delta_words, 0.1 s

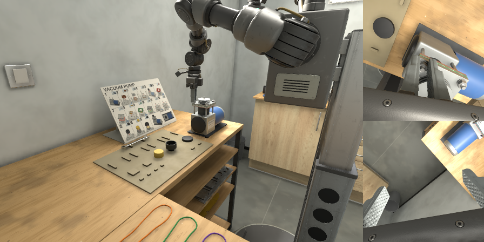R 376 -88 1180, -1 100 0, -91 -1 -41, 110. L 63 253 1038, 0 100 0, 37 0 93, 12. Base. Camera 444, 0 34 94, 100 0 0

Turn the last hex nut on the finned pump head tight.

R near 1 L right 3 away 1 cw 33 close 4 B500500500
